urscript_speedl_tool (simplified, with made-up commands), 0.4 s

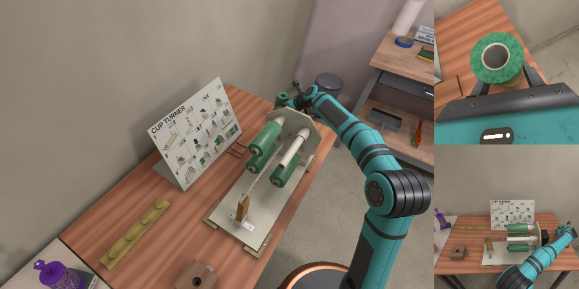R 333 877 1018, -45 71 54, 77 0 64, 65. Base. Camera 948, 1 76 65, 100 -2 0

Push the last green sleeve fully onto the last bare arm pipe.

speedl(in_tool([0.001, 0.002, 0.001, 0.00, 0.01, -0.01]), a=5)
rq_move(118)
set_base([0.000, 0.000, 0.000])
